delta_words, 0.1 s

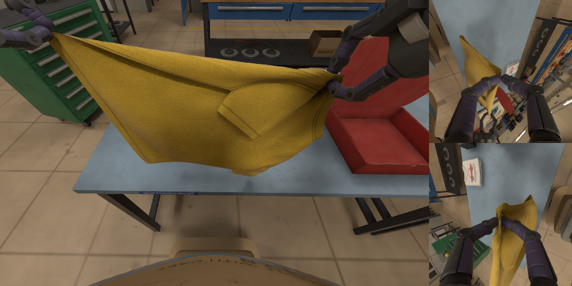R 187 139 238, 0 82 57, 0 57 -82, 0, tips 0 -10 144, 0 7 143. L -218 71 239, 35 75 56, -12 -56 82, 0, tips 0 9 144, 0 -5 144. Base. Head 0 52. Camera 485, 0 79 62, 100 0 0

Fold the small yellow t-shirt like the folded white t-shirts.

R left 1 down 2 away 6 tipaway 0t500519490i500474485 L left 1 down 2 away 6 tipaway 0t500481489i500527484 B530501500
